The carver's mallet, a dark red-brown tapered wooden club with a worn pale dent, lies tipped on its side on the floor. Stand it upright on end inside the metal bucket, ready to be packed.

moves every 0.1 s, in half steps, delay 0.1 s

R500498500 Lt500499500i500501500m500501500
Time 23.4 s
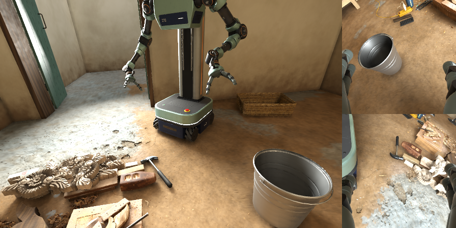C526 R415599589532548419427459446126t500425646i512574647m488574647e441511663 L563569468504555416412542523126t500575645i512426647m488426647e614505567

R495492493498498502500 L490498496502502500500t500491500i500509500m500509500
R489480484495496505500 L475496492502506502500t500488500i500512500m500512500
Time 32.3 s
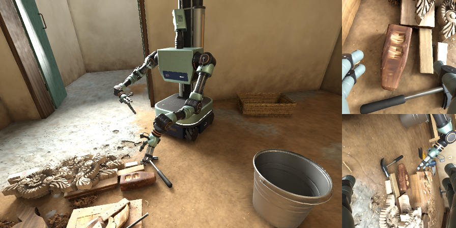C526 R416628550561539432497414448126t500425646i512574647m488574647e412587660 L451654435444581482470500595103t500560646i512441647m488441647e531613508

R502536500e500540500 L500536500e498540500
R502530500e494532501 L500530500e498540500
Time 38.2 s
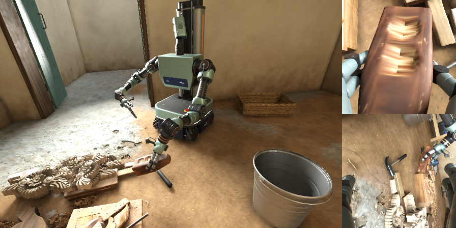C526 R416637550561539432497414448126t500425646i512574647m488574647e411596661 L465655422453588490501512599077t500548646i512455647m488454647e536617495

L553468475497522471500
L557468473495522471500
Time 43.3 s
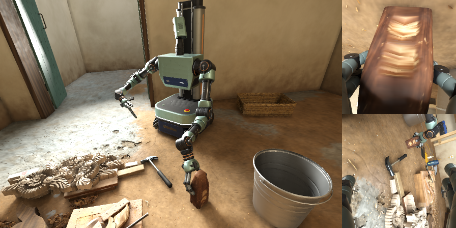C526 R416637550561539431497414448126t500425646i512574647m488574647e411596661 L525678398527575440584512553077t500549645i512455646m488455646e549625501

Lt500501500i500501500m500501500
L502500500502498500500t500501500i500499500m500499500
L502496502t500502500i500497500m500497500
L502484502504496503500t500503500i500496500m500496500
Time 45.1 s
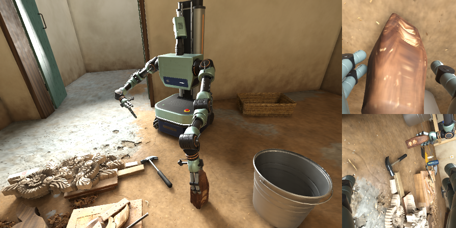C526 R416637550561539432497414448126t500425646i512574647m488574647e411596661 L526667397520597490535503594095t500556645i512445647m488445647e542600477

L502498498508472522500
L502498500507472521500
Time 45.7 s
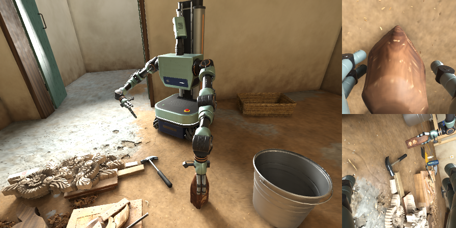C526 R416637550561539432497414448126t500425646i512574647m488574647e411596661 L526667397497600500502500600095t500556645i512445647m488445647e547594473

L504498501496472522500
L504500503496470524500
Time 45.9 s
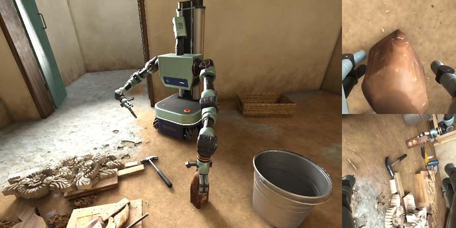C526 R416637550561539431497414448126t500425646i512574647m488574647e411596661 L526667397489599499491500600095t500556645i512445647m488445647e551598474

L504500503496470524500
L504498503494472521500
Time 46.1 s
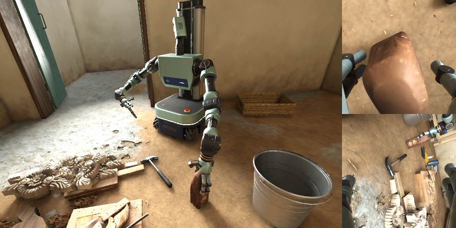C526 R416637550561539432497414448126t500425646i512574647m488574647e411596661 L527667397481598495480501598095t500556645i512445647m488445647e557602477

L504498503494472521500
L504500503492470521500
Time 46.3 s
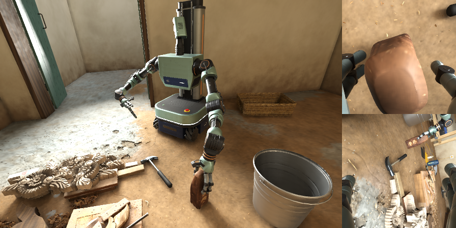C526 R416637550561539432497414448126t500425646i512574647m488574647e411596661 L527667397474596491469501595095t500556645i512445647m488445647e562606479

L501500504490470521500
L502500502489472518500
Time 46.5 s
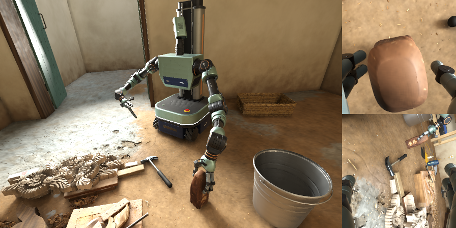C526 R416637550561539432497414448126t500425646i512574647m488574647e411596661 L527667397469594487461500592095t500556645i512445647m488445647e567609482

L502500502491476517500
L502500502492482513500
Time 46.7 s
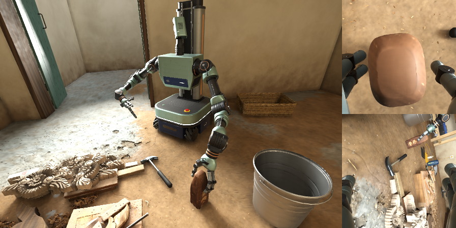C526 R416637550561539432497414448126t500425646i512574647m488574647e411596661 L527667397464590477448501586095t500556645i512445647m488445647e573612486

L502500502494488509500
L502498502497494506500
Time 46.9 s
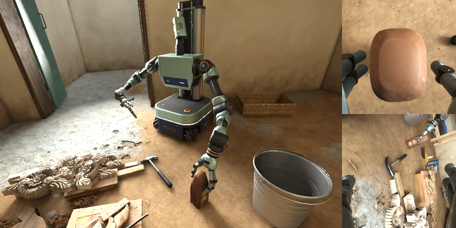C526 R416637550561539431497414448126t500425646i512574647m488574647e411596661 L527667398461588472442500582095t500556645i512445647m488445647e576614489

hold
L500498500
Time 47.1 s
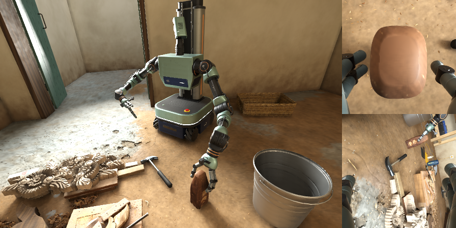C526 R416637550561539432497414448126t500425646i512574647m488574647e411596661 L527667398460587470440500580095t500556645i512445647m488445647e578614490

hold
Lt500492500i500504500m500504500
Li500505500m500505500
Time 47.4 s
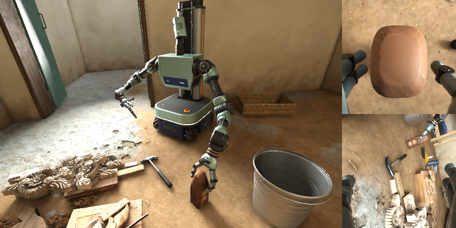C526 R416637550561539432497414448126t500425646i512574647m488574647e411596661 L527667398460586470440500580095t500556645i512445647m488445647e578614490

Li500505500m500505500
Lt500498500i500505500m500505500
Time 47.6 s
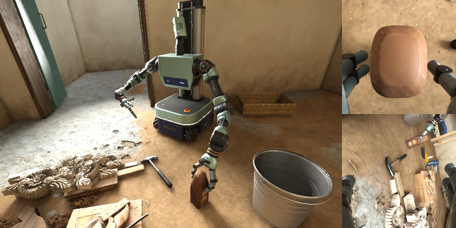C526 R416637550561539432497414448126t500425646i512574647m488574647e411596661 L527667398460586470440500580085t500550645i512448647m488448647e578614490

Lt500501500i500505500m500505500
Lt500501500i500505500m500505500
Lt500499500i500505500m500505500
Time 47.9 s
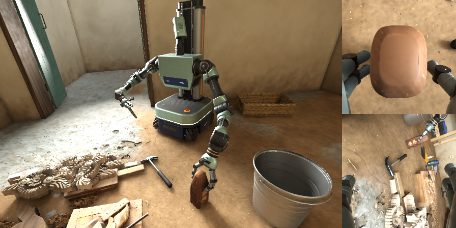C526 R416637550561539432497414448126t500425646i512574647m488574647e411596661 L527667398460586470440500580081t500549646i512451646m488451646e578614490

Lt500497500i500505500m500505500
Lt500496500i500505500m500505500
Lt500496500i500505500m500505500
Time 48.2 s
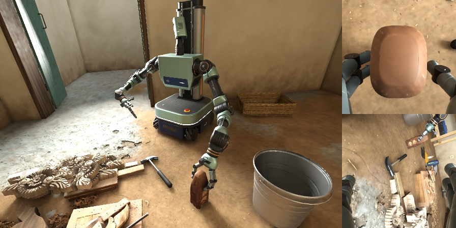C526 R416637550561539432497414448126t500425646i512574647m488574647e411596661 L527667398460586470440500580076t500549646i512456646m488455646e578614490

Lt500497500i500505500m500505500
Lt500497500i500505500m500505500
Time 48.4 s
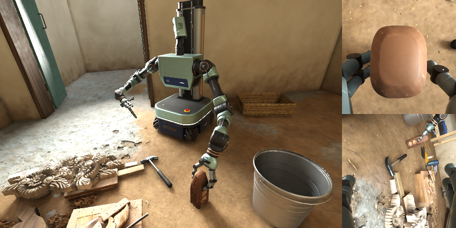C526 R416637550561539432497414448126t500425646i512574647m488574647e411596661 L527667398460586470440500580071t500546646i512458646m488458646e578614490

Lt500495500i500505500m500505500
Li500505500m500505500
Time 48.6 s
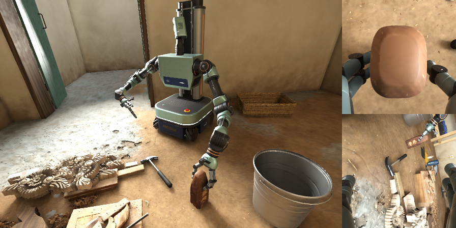C526 R416637550561539432497414448126t500425646i512574647m488574647e411596661 L527667398460586470440500580067t500545646i512461646m488461646e578614490

Lt500495500i500505500m500499500
Lt500495500i500499500m500499500
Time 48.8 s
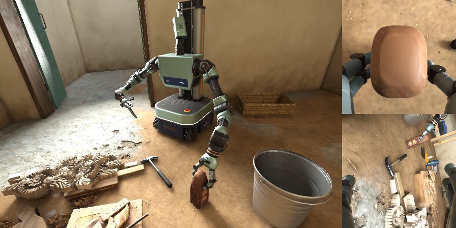C526 R416637550561539432497414448126t500425646i512574647m488574647e411596661 L527667398460586470440500580062t500542646i512463647m488462647e578614490

Lt500495500i500499500m500499500
Lt500495500
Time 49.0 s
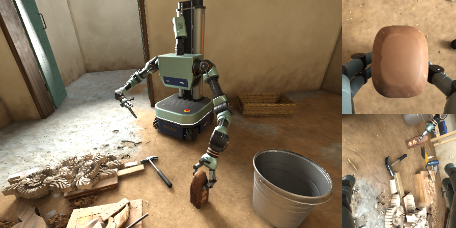C526 R416637550561539432497414448126t500425646i512574647m488574647e411596661 L527667398460586470440500580060t500540646i512464647m488462647e578614490

Lt500495500
Lt500495500
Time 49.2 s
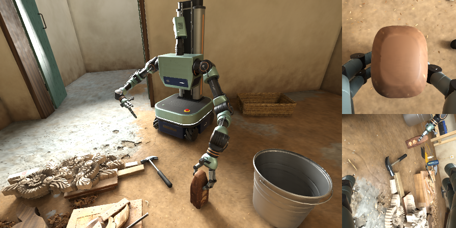C526 R416637550561539432497414448126t500425646i512574647m488574647e411596661 L527667398460586470440500580056t500535646i512463647m488461647e578614490

Lt500495499i500504499m500504499
Lt500485496i500513498m500513498
Lt500475492i500521496m500521496
Lt500472491i500523495m500523496
L500496500t500471490i500524494m500524495
L502484500m500523495
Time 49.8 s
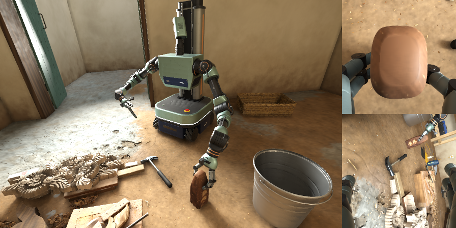C526 R416637550561539432497414448126t500425646i512574647m488574647e411596661 L527667398460586470440500580052t500533645i512465646m488464646e578614490

L504468499
L505444497i500523495
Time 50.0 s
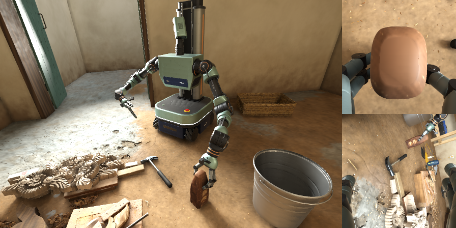C526 R416637550561540432497414448126t500425646i512574647m488574647e411596661 L527666398460587470440500580052t500533645i512465646m488464646e578614490

L507426497
L511412498
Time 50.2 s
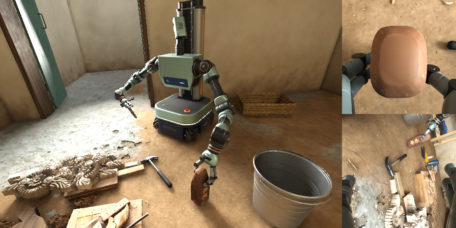C526 R416637550561539432497414448126t500425646i512574647m488574647e411596661 L528660398460587470440500580052t500533645i512465646m488464646e580613489

L513404498500498500500
L517400497500494500500
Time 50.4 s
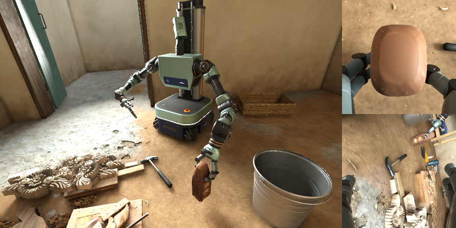C526 R417637550561539432497414448126t500425646i512574647m488574647e411596661 L529651397460587470440500580052t500533645i512465646m488464646e583611488

L523404498500492500500
L531404497500486502500
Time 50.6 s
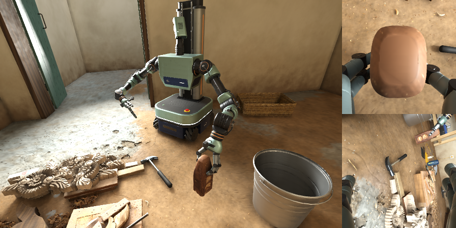C526 R416637550561539432497414448126t500425646i512574647m488574647e411596661 L531641397461587469437500578052t500533645i512465646m488464646e586607486

L538402494498480502500
L544406493498474500500
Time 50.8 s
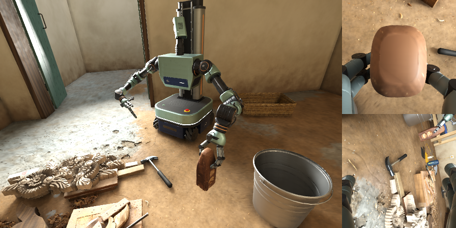C526 R417637550561539432497414448126t500425646i512574647m488574647e411596661 L535631396463586466433500574052t500533645i512465646m488464646e590603485

L550408492500470500500
L556416493500466500500
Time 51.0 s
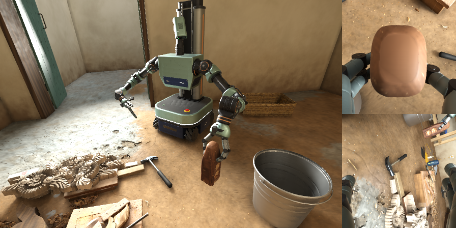C526 R416637550561539432497414448126t500425646i512574647m488574647e411596661 L540621395467586462425500566052t500533645i512465646m488464646e594598484

L556426491500464500500
L556434491500462500500
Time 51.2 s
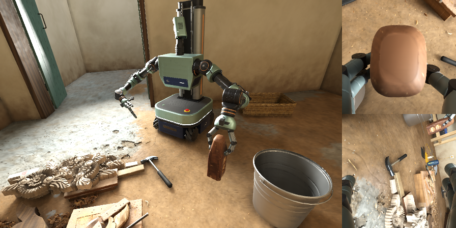C526 R416637550561539432497414448126t500425646i512574647m488574647e411596661 L546613394472586458417500556052t500533645i512465646m488464646e598593483

L556442493500464500500
L560444492498464500500
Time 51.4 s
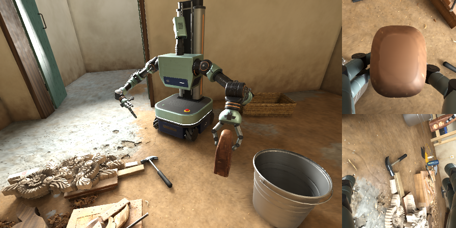C526 R416637550561540432497414448126t500425646i512574647m488574647e411596661 L552607393478587455410500543052t500533645i512465646m488464646e601588482

L561450490498464500500
L563456490500462500500
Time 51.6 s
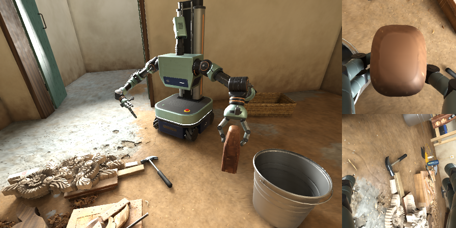C526 R417637550561539432497414448126t500425646i512574647m488574647e411596661 L559601392484586452405500531052t500533645i512465646m488464646e604584482

L564462491500462500500
L569466489500462498500
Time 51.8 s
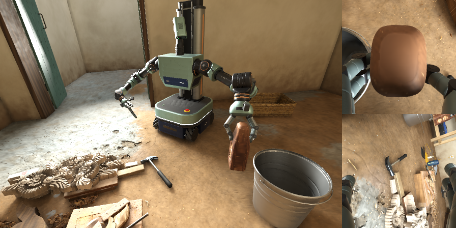C526 R417637550561540432497414448126t500425646i512574647m488574647e411596661 L566598391491587451401499517052t500533645i512465646m488464646e606581482

L569472489498464498500
L571478490498464500500
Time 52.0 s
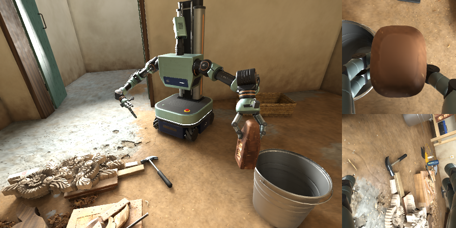C526 R417637550561540432497414448126t500425646i512574647m488574647e411596661 L574595389499587450400500502052t500533645i512465646m488464646e607579482

L573480490500464500500
L575484488500462500500
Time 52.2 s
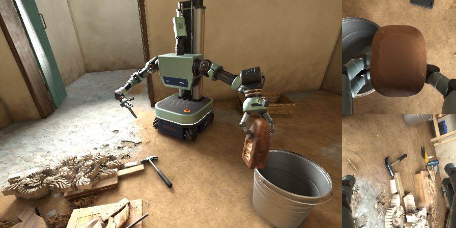C526 R417637550561540432497414448126t500425646i512574647m488574647e411596661 L582593388506586450401500488052t500533645i512465646m488464646e608577483

L573490488498464498500
L577492487498462498500
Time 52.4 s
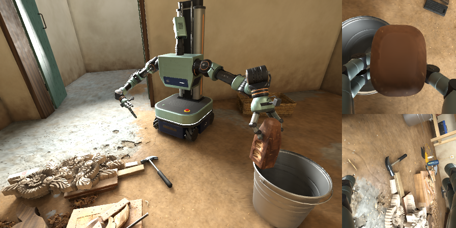C526 R417637550561540432497414448126t500425646i512574647m488574647e411596661 L591593386512587452403500475052t500533645i512465646m488464646e608576482

L579494487500462500500
L577500489500464500500
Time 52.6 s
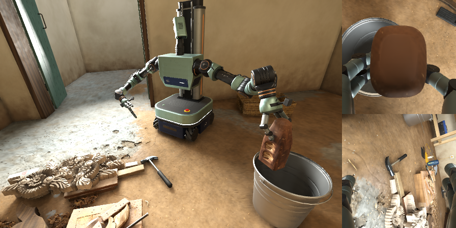C526 R417637550561540432497414448126t500425646i512574647m488574647e411596661 L600593384519587454408500461052t500533645i512465646m488464646e607576481

L571500490498468498500
L561500490498474498500
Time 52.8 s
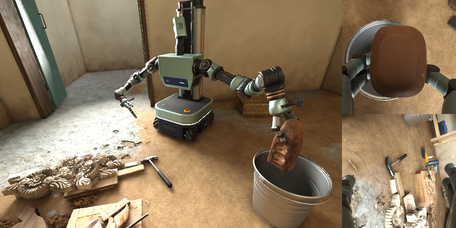C526 R417637550561540432497414448126t500425646i512574647m488574647e411596661 L606594383524587457413500452052t500533645i512465646m488464646e605576480

L550500492498478498500
L534498494498484498500
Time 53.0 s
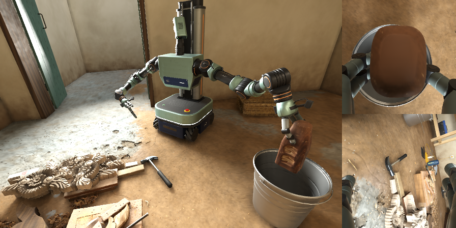C526 R417637550561540432498414448126t500425646i512574647m488574647e411596661 L615595382529587460419500441052t500533645i512465646m488464646e603576478

L523496496498488500500
L512494500
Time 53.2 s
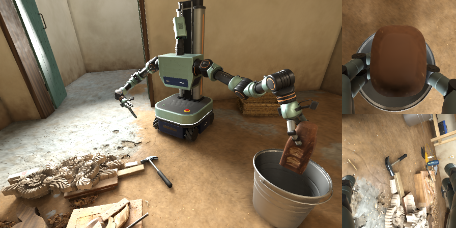C526 R417637550561540432498414448126t500425646i512574647m488574647e411596661 L618595381532587461422500437052t500533645i512465646m488464646e601576477

hold
hold
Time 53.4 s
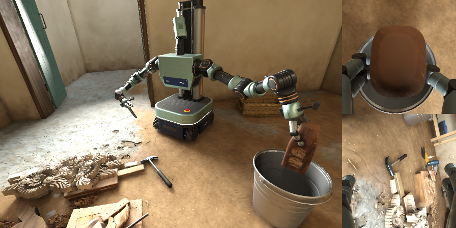C526 R417637550561540432498414448126t500425646i512574647m488574647e411596661 L620596381532587462424500435052t500533645i512465646m488464646e600575477

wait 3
L499490504
L499488504
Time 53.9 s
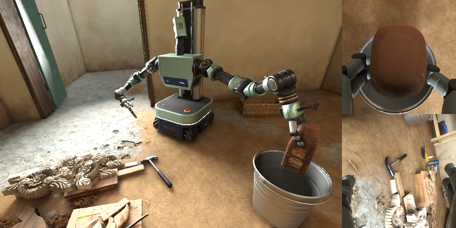C526 R417637550561540432498414448126t500425646i512574647m488574647e411596661 L620596381532586461424500435052t500533645i512465646m488464646e601576477

hold
hold
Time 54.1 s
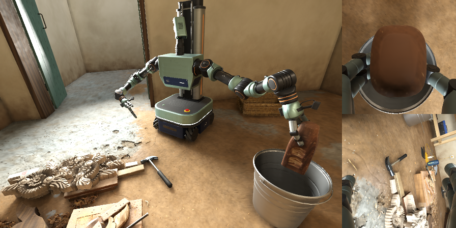C526 R417637550561540432498414448126t500425646i512574647m488574647e411596661 L620596381532586461424500435052t500533645i512465646m488464646e601575477

hold
L500506502
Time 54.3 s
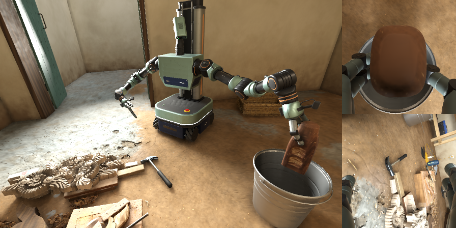C526 R417637550561540432498414448126t500425646i512574647m488574647e411596661 L620595381532586461424500435052t500533645i512465646m488464646e601575477

L502524502500500498500
L504546501
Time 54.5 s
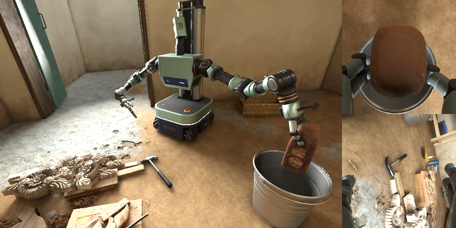C526 R417637550561540432497414448126t500425646i512574647m488574647e411596661 L620596381532586461424500435052t500533645i512465646m488464646e601576477

L504560499
L504578499
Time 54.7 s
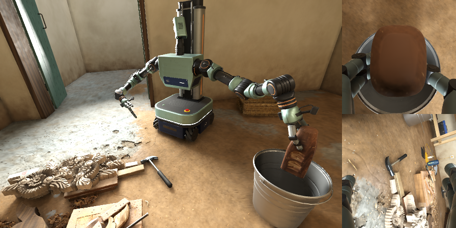C526 R417637550561540432497414448126t500425646i512574647m488574647e411596661 L620602381533586462424501435052t500533645i512465646m488464646e602577478

L504590499500500498500
L506596501
